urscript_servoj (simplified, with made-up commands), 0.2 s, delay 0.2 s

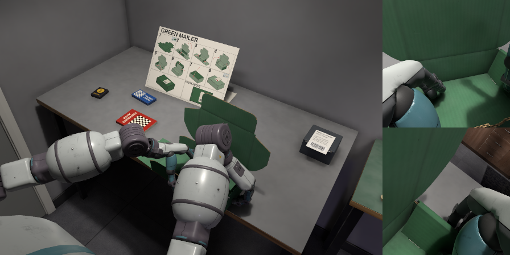R joints 34 -1 -20 86 -21 -115 95, 673 -111 36, -1 17 -99, 9 -98 -17, 25, tips 23 38 151, 30 91 155, 5 75 154. L joints 27 30 -35 102 34 -54 45, 648 62 31, -2 -47 -88, -100 3 1, 118, tips 23 9 151, 30 -130 154, 6 -130 154. Torso joints 561. Base. Camera 51 -365 900, 62 43 -66, 58 -82 2
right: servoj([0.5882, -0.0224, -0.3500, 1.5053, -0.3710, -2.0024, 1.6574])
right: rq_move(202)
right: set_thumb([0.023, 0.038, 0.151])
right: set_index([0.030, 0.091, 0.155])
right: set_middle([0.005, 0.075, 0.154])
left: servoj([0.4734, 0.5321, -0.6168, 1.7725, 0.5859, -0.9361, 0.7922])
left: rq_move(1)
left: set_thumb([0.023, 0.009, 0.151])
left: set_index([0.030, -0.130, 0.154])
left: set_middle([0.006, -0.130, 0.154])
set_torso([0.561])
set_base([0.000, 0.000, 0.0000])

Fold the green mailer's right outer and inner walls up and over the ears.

right: servoj([0.5876, -0.0223, -0.3005, 1.5172, -0.3166, -2.0027, 1.6392])
right: rq_move(249)
right: set_thumb([0.023, 0.060, 0.145])
right: set_index([0.030, 0.074, 0.150])
right: set_middle([0.007, 0.046, 0.146])
left: servoj([0.4823, 0.5279, -0.6229, 1.7534, 0.6082, -0.9525, 0.7885])
left: rq_move(2)
left: set_thumb([0.022, 0.009, 0.152])
left: set_index([0.030, -0.129, 0.153])
left: set_middle([0.003, -0.130, 0.155])
set_base([0.000, 0.000, -0.0004])
